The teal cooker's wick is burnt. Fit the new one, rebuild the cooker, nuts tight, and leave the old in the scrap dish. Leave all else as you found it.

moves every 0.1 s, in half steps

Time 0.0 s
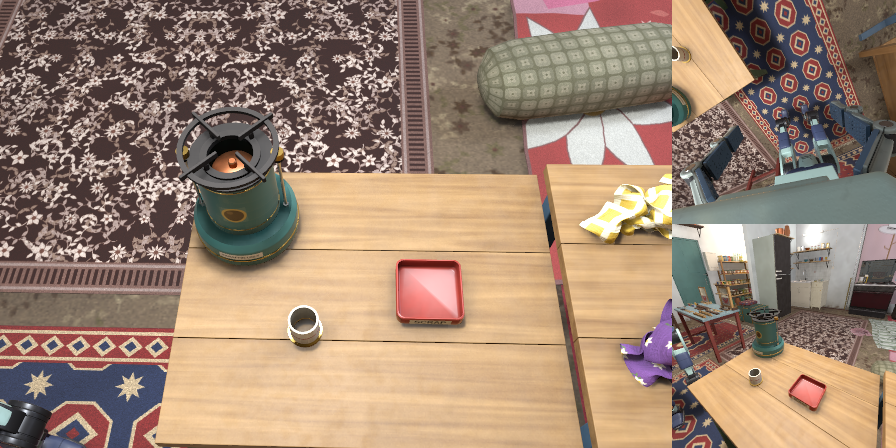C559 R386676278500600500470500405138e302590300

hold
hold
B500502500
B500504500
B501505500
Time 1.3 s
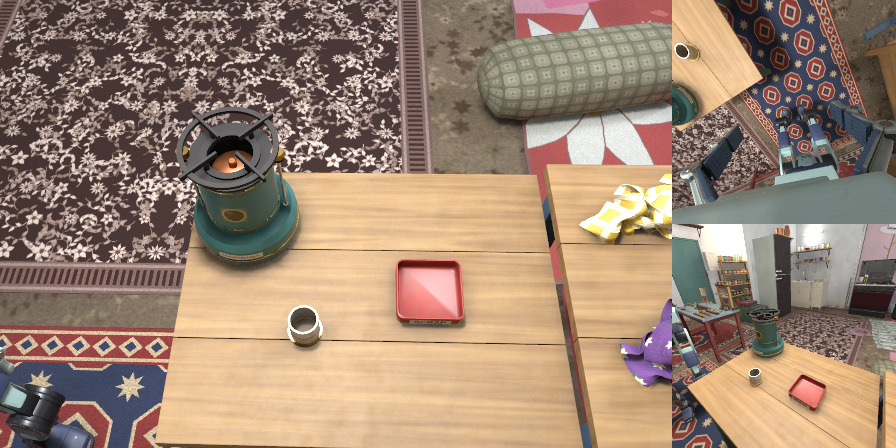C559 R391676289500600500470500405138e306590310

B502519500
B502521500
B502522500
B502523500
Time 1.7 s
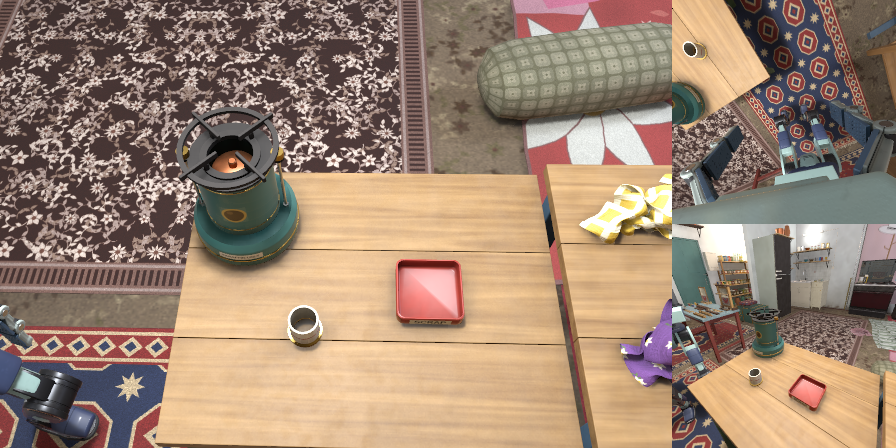C559 R394676298500600500470500405138e310590319

B502525500
B502526500
B502527500
B503529500
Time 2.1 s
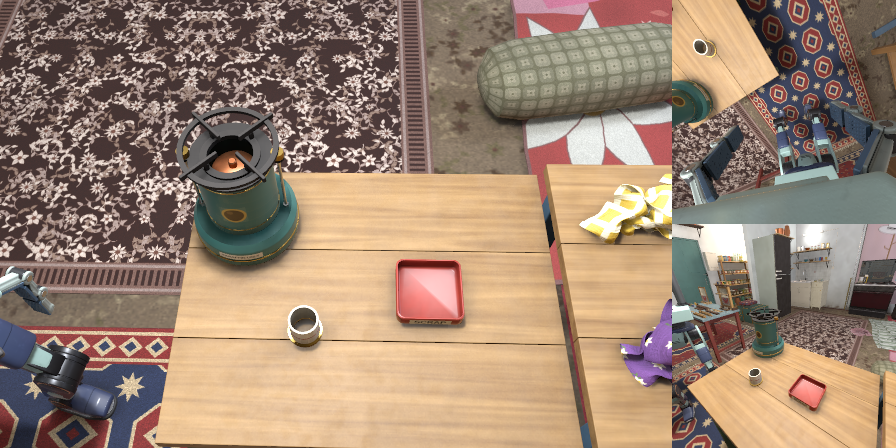C559 R398676309500600500470500405138e314590329

B503530500
B503531500
B502532500
B502532500
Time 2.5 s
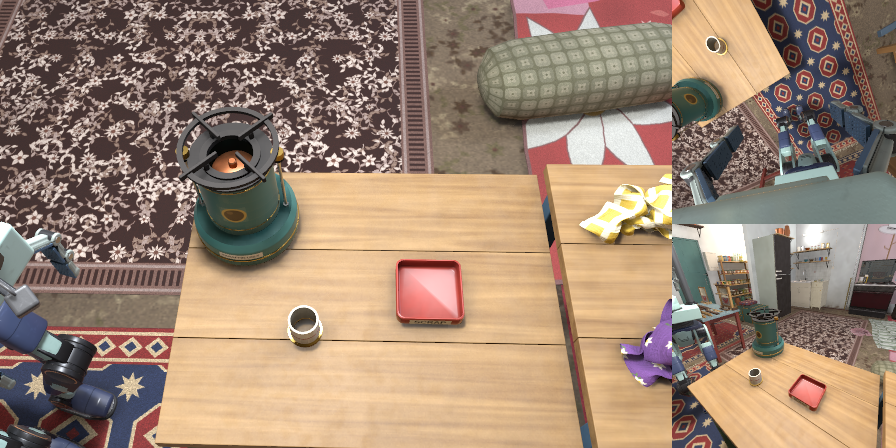C559 R403676320500600500470500405138e319590342

B503534500
B504535500
B503536500
B503537500
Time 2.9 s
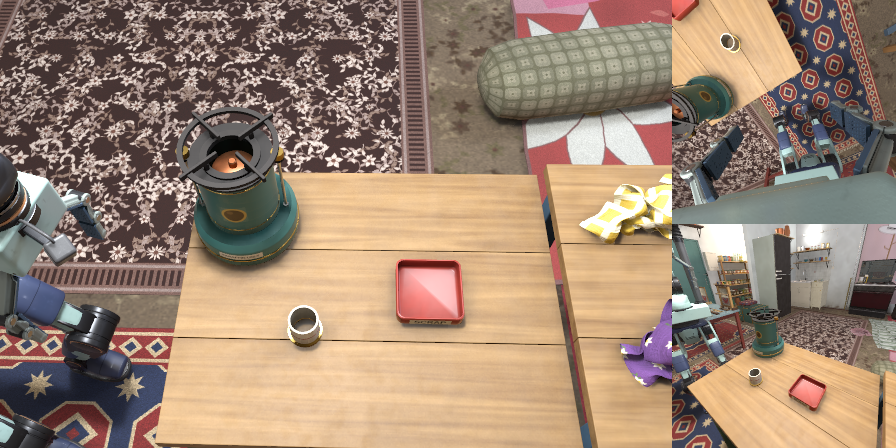C559 R409676336500600500470500405138e325590356

B503537500
B503537500
B503538500
B504539500
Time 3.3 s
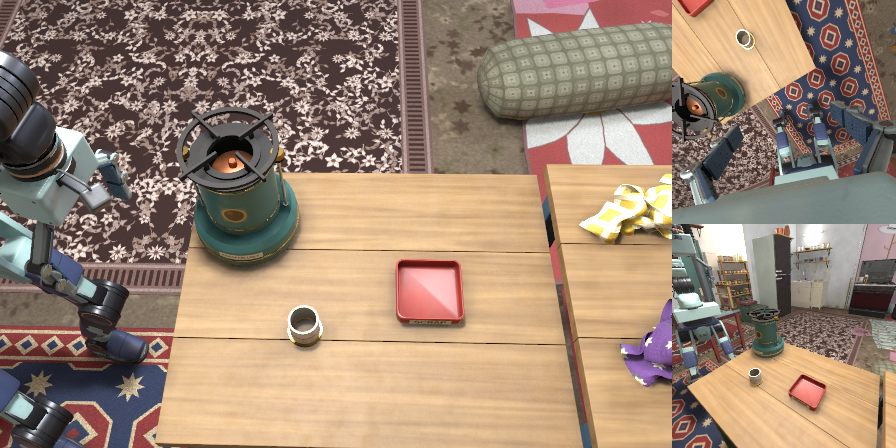C559 R415676350500600500470500405138e331590372

B504539500
B503539500
B503540500
B503540500
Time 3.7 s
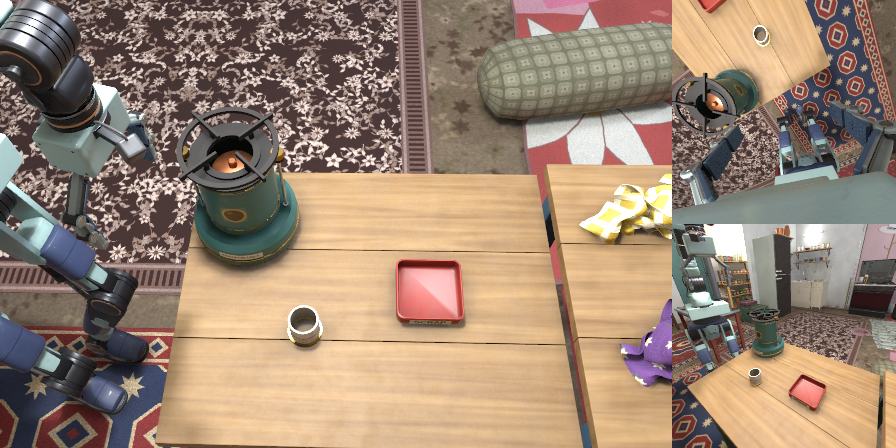C559 R421676366500600500470500405138e338590388

B504540500
B504540500
B503540500
B503541500
